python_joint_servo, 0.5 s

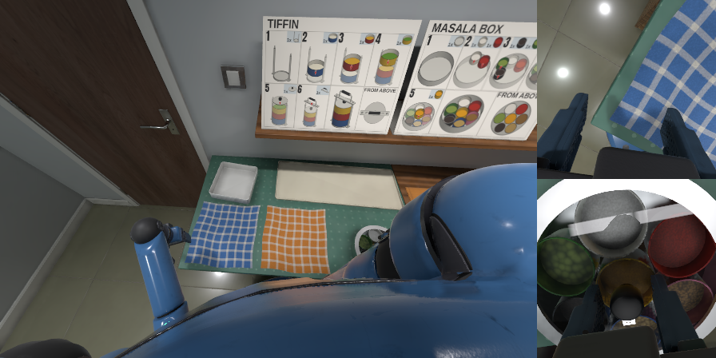R joints 75 -8 115 0 -106 -55, 157 -506 68, 0 0 -100, -34 -94 0, 46. L joints 8 -9 121 1 -104 -8, 398 255 105, 15 0 -99, 0 -100 0, 70. Torso joints 719. Base. Camera 98 -20 852, 53 -16 -83, -28 -96 0
right.servo_j([1.310, -0.144, 1.999, -0.002, -1.853, -0.966])
right.gripper.move(0.046)
left.servo_j([0.139, -0.157, 2.119, 0.023, -1.816, -0.133])
left.gripper.move(0.070)
torso.move(0.719)
base.move(0.000, 0.000, 0.000)

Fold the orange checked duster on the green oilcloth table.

right.servo_j([1.224, -0.133, 2.103, -0.003, -1.968, -0.899])
right.gripper.move(0.070)
left.servo_j([0.065, -0.127, 2.092, 0.008, -1.827, -0.055])
